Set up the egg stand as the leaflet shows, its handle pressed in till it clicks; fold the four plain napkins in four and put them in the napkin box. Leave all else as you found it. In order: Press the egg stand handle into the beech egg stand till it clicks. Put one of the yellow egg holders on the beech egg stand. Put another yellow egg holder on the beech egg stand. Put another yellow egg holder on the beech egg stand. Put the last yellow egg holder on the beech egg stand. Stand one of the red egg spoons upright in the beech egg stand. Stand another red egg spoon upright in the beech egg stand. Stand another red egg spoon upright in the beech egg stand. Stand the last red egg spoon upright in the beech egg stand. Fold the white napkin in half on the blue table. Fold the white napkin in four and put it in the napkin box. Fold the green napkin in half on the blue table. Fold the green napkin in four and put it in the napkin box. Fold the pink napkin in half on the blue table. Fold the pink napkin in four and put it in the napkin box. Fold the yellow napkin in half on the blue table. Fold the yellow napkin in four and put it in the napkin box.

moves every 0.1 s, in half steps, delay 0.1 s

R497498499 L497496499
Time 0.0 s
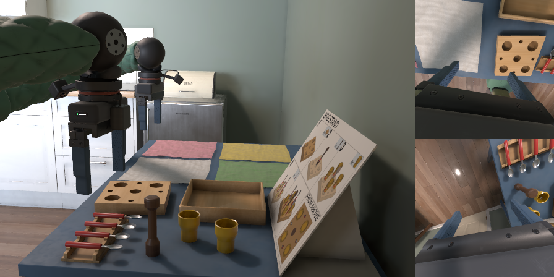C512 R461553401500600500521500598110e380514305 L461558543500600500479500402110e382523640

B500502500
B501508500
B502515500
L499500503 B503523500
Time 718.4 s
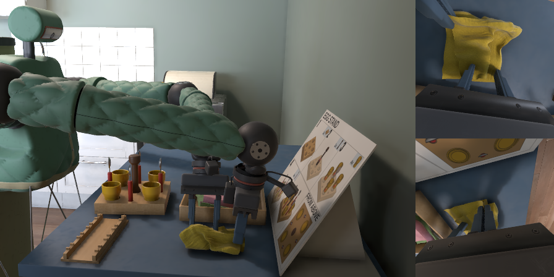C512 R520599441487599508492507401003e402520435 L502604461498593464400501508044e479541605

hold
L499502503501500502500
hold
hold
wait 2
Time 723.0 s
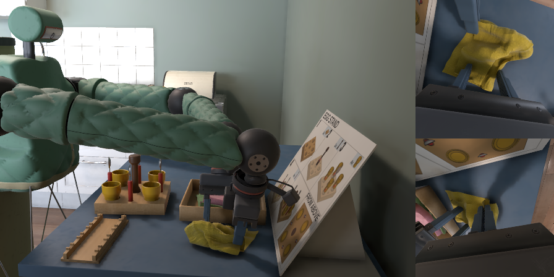C512 R520599441489596526492525404003e400525433 L512603460496591459400499508056e480546605

hold
L499498503
L499500503
L499502503
hold
hold
L498504501
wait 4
L497498504
L496498502501500502506
L495494503
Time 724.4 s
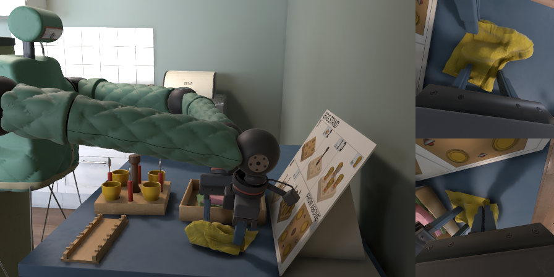C512 R521599441489596526492525404003e401525433 L512603460496591459400499508056e479546605

L492488502500502500508
L493482504
L495478503
L496476502
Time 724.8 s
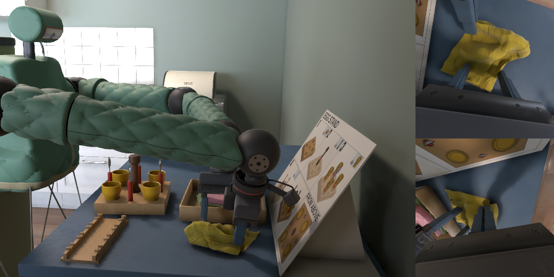C512 R520599441489596526492525404003e400525433 L512602460496591460400499509064e480545605

L496476502
L497478504
L497482504
L497488504
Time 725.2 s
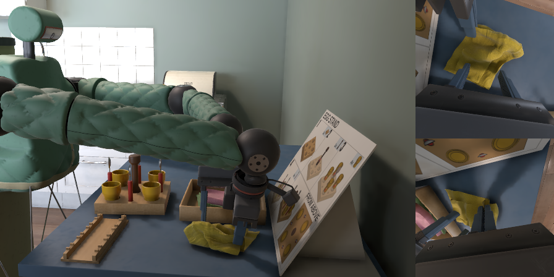C512 R520599441489596526492525404003e400525433 L511598460496591460400499509064e480543606

L497492504
L499494503
hold
hold
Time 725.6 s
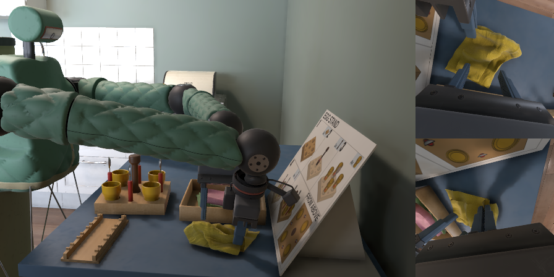C512 R520599441489596526492525404003e400525433 L511597460496591460400499509064e480543606

hold
L499496503500500500497
L502496504
L506496503497500499500
L511498503496498500490
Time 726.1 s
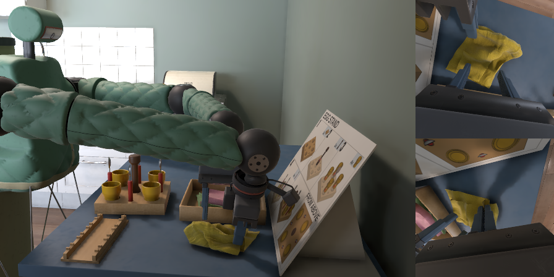C512 R520599441489596526492525404003e400525433 L512597460496591459400499509061e480543606

L514500504494498501500
L514500504494500501500
L512502505496500500500
L508506502e490516482
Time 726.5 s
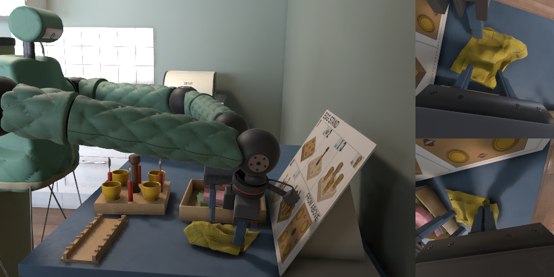C512 R520599441489596526492525404003e400525433 L515598461495590456400499509051e481545607

L504510503
L501512502
L499514503
L499510503
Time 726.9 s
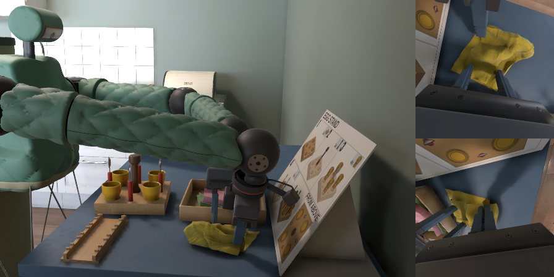C512 R520599441489596526492525404003e400525433 L516601460495589456400499508051e480547607

L497506504
L497502504
L497498504497500499497
L499496503
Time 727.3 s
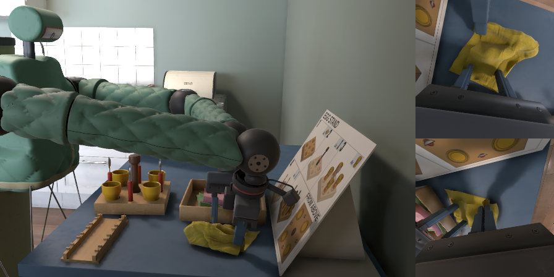C512 R520599441489596526492525404003e400525433 L516603461495589455400499509051e481548607

L499496503500500500500
hold
hold
hold
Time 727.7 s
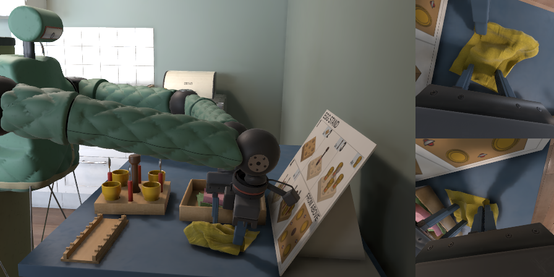C512 R520599441489596526492525404003e400525433 L516603461495589455400499509048e481548607

hold
L499500503
L499502503
L496504502
L496504502
hold
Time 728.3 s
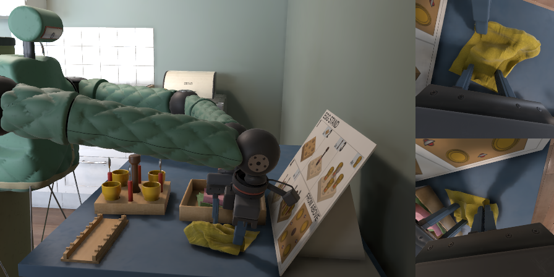C512 R520599441489596526492525404003e400525433 L516603461496589455400499508049e481548607

hold
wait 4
L498504501500500500500
hold
hold
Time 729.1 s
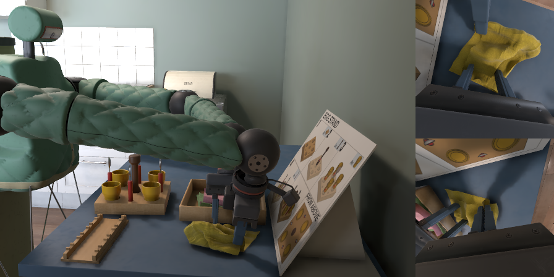C512 R520599441489596526492525404003e401525433 L516603461496589455400500508048e481548607

L495504503500500500509
L493504504
L490504503500500500516
L488502502
L488502502502500499507
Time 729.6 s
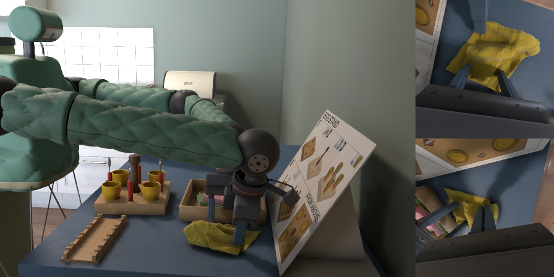C512 R520599441489596526492525404003e400525433 L515603461497589454400500508064e481548608

L488504502
L490504503
hold
hold
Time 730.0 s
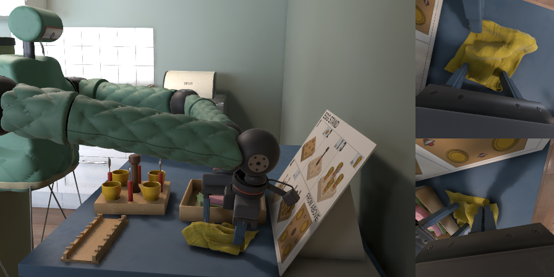C512 R520599441489596526492525404003e400525433 L514603461497589455400501508070e481548608

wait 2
L497504504501500502500
L495504503501500502508
L490504503
L489504504500500500516
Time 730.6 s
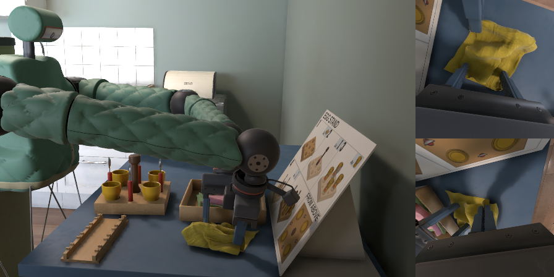C512 R520599441489596526492525404003e400525433 L513603461496589455400500508071e481548609

L488504502
L488504502501500502524
L486504503
L489504504500500500513
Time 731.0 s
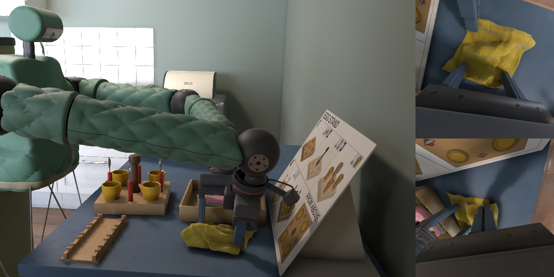C512 R520599441489596526492525404003e400525433 L511603461496589455400500508094e482548610

L489504504
L489504501
hold
L494504501
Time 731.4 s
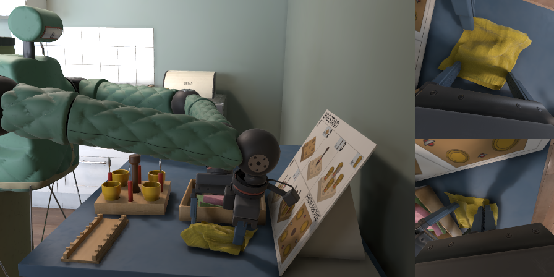C512 R520599441489596526492525404003e401525433 L510603461497589454400500508102e482548610

hold
hold
L496498502
L495490503501500502497
L494476501
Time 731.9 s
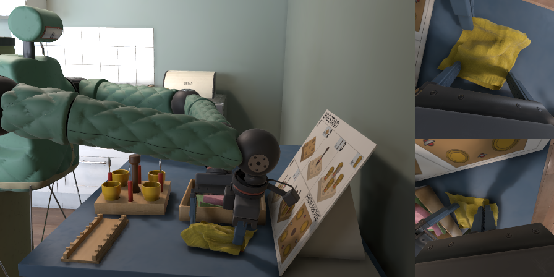C512 R521599441489596526492525404003e400525433 L510603461496589455400500508102e482548610

L494464501501500502490
L490464503501500502496
L489470504501498502500
L489476504501494502494
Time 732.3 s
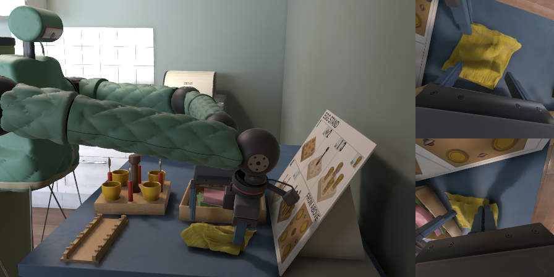C512 R520599441489596526492525404003e400525433 L508597461495589455400498508096e482545610

L486478503500488504488
L481482503501482506500e493492488
L479482503501478506493
L479482503499476507500
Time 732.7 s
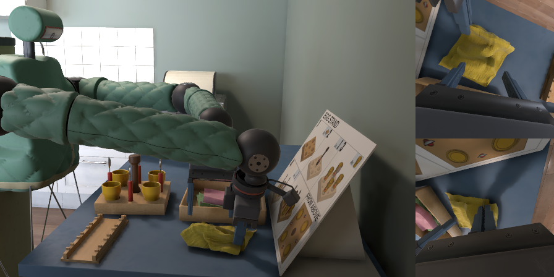C512 R520599441489596526492525404003e400525433 L505593461497590456400495495077e482541611

L476484502500472509494
L479486503500470509500
L479488500502470508494
L482490501500468509500e491492480
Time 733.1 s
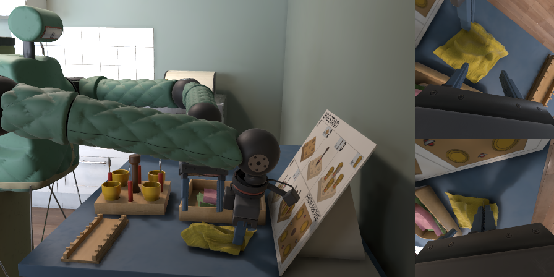C512 R520599441489596526492525404003e400525433 L501591461501590456404488474065e482537612

L481490499500470509496
L487490501500470509500
L487494498500472509500
L492496498500474509500
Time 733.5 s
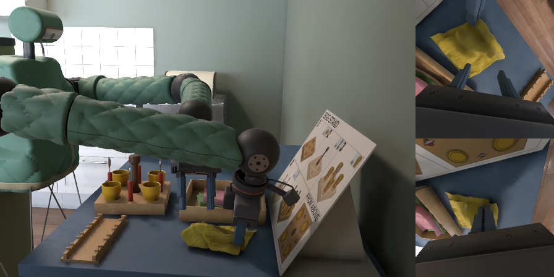C512 R520599441489596526492525404003e400525433 L498590461505590457413482453061e482533611

L494496497502474508495
L494496494501476506500
L493496492499478507500
R498496501498500501500 L496496493499476507500e486504471
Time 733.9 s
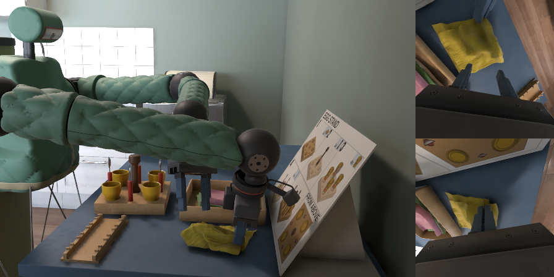C512 R520599441489596526492525404003e400525433 L497590459507591459425478438056e480532608

R498496501496500502500 L498496492499476507495
R497494504496500500500 L497496490499476507500
R497496504496500500500 L494498489499476507500
R498496501496500500500 L493498488500476504500
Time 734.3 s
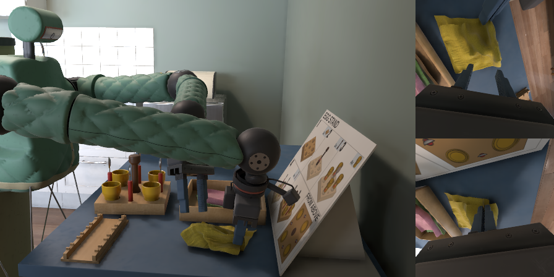C512 R520599441488597523492522403003e401524434 L496590456510591460440474424051e478530605

R499494503496500500500 L495498487500476504497
R499494503494500501500 L495496487498474505500
R499494503494500501500 L495496487497476506500
R498494501493500499500 L495498487498476505500e480510463
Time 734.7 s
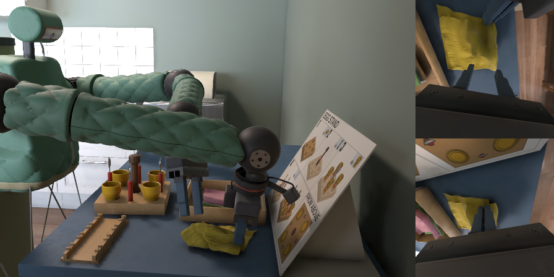C512 R521599441488597520492519402003e401523434 L495590453513591461454471416048e476530601

R496494502493500499500 L496498484499476507497e476508461
R496496502494502501500 L495496482499476507500
R498496501492502502500 L493498483498476505500
R499496503492500502500 L496500484498476505500
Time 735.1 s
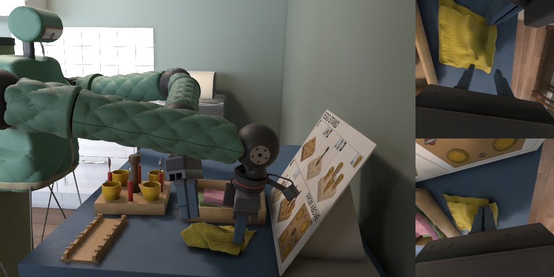C512 R520599441487598515491514401003e402522435 L495591449515592464472469409045e473529595

R497494504493500499500 L493500483498476505500
R497494504493500499500 L493498483498478505500
R498494501494500501500 L494498485497480504500
R499494503496500500500 L497498490497486504500
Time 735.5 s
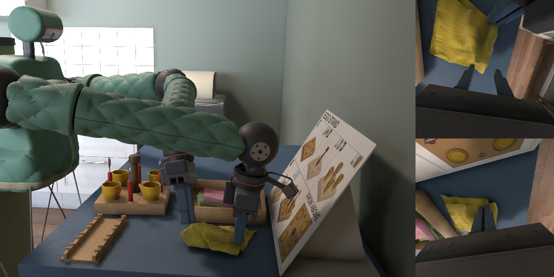C512 R520599441487599510491509401003e402520435 L494592445517592465488467406045e469529590

R499496503 L498498496498492501500
R499496503498500501500 L498496501500496500500
hold
hold
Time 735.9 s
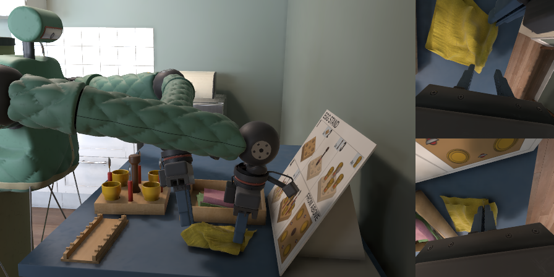C512 R521599441486599509491507401003e402520435 L494592444517592466492467406045e468529589

hold
L498498501
L498500501500500500497
L499504503
L501508502497500499500
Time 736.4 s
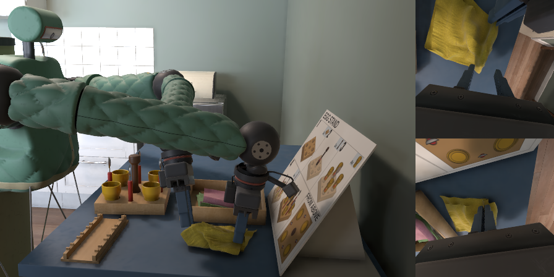C512 R521599441486599509491507401003e402520435 L494593444517592466492467406042e468530589

L501512502
L501514502499502498497
L501514502e488522479
L499514503
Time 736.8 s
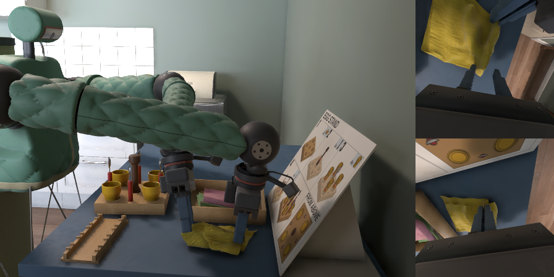C512 R521599441486599509491507401003e402520435 L495596444518592465491466406039e469532589

L500512504
L500510504
L499506503
L497502504
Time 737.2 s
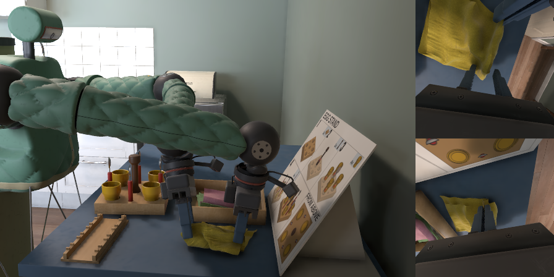C512 R521599441486599509491507401003e402520435 L495599444518592465491466406039e469533589

hold
L499496503
hold
hold
L497496504500500500487
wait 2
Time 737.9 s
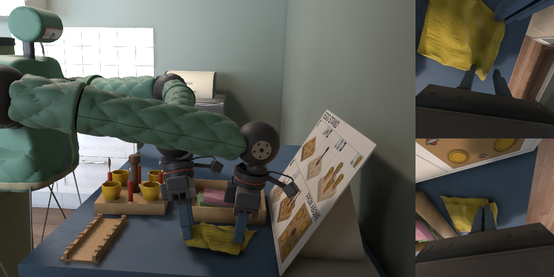C512 R521599441486599509491507401003e402520435 L495600444518592465491466406039e469533589

hold
L498496501500500500488
hold
hold
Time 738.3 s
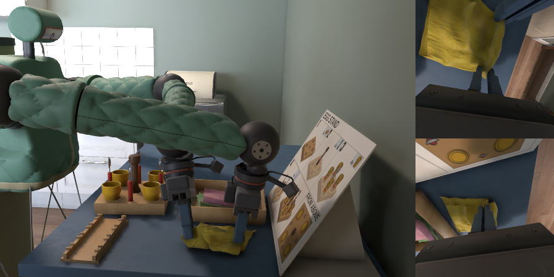C512 R521599441486599509491507401003e402520435 L495600444518592465491466406014e469533589

L499496503500500500493
L499496503500500500493
L497496504498500501495
hold
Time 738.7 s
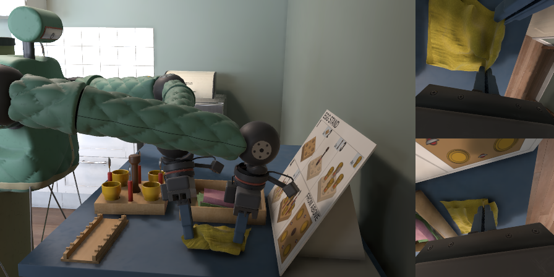C512 R521599441486599509491507401003e402520435 L495600444517592465491466406004e469533589

hold
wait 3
R496492502 L499492503
R496488502 L499486503499498498500
R499480503 L499478503
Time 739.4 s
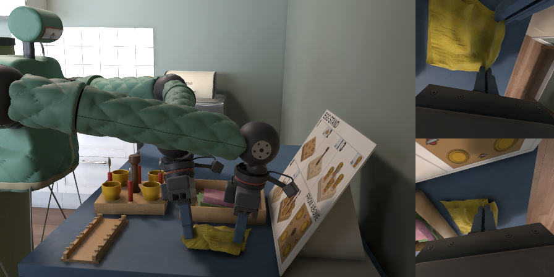C512 R520598441486599509491507401003e402520435 L495599444517592464491465407002e469533589

R500474504497500499500 L499470503
R501468506 L500464504
R499464507497498499500 L501462506
R502464508497498499500 L501462506497500499500e492494490
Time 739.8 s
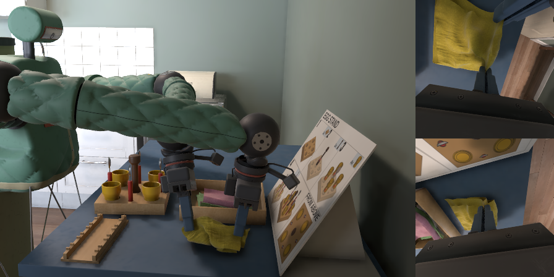C512 R521592441487599507492506401003e402518436 L495592444518592464492465407002e469530590

R502462508497500499500 L501462506e493496492
R501462511 L502462508e493500492
R502462512496500502500 L504462511498498501500
R505464513496500500500 L505462513
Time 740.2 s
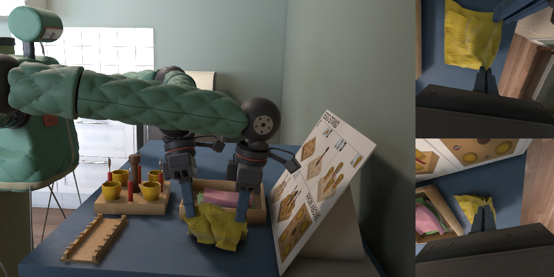C512 R521586443487599506491505400003e402514437 L496586445518591463492464407002e470525592

R506462515496500500500 L506462515
R504462516 L504464516
R506464519496500500500e528490521 L505466518
R506468519 L506468519497500499500
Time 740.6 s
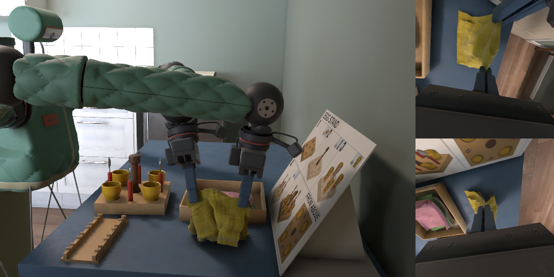C512 R523578446487599502491501400003e404510439 L498578448518591463493464407002e471522595

R505468522496500500500 L505468522
R505472522496500500500 L506470524
R505474527496500500500 L505474525e502496504
R505478527 L505478525
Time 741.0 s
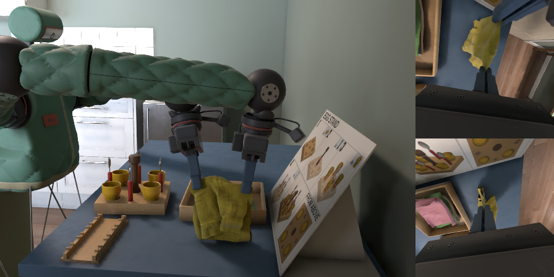C512 R525573450487599500492499400003e405507441 L499573452519590462492462408002e474518600

R505480525496500500500 L505480525
R503484519 L504486520
R502490512 L502490512
hold
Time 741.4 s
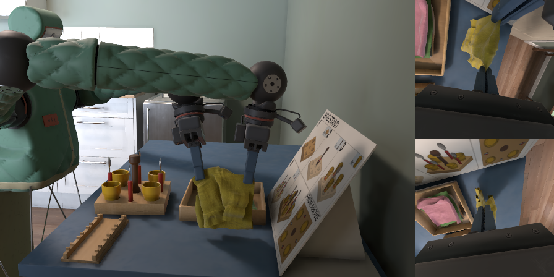C512 R526570454486599497492496400003e407505443 L500570456518590462492462408002e475517604

L497496504
hold
R497494504
hold
